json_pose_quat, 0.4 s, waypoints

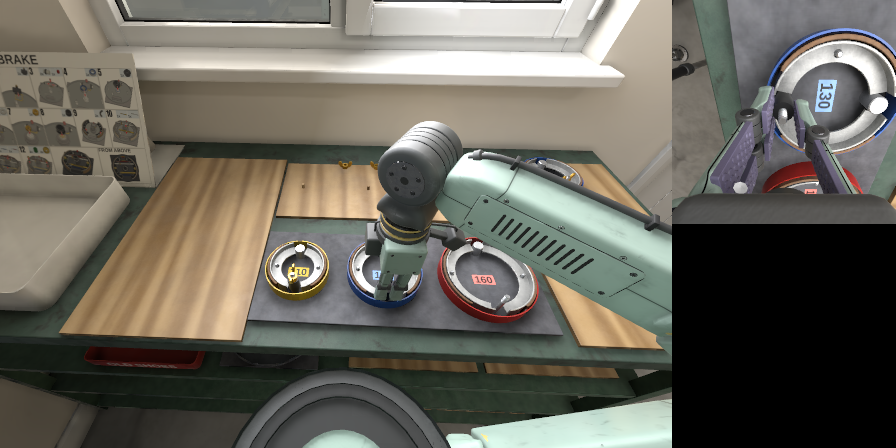R 489 -74 63, 0 0 -100, 100 0 0, 18. Base. Camera 234 3 494, 67 3 -74, 4 -100 0
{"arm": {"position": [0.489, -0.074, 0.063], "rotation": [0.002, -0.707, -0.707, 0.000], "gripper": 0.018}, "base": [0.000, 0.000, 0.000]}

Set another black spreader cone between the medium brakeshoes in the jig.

{"arm": {"gripper": 0.033}}
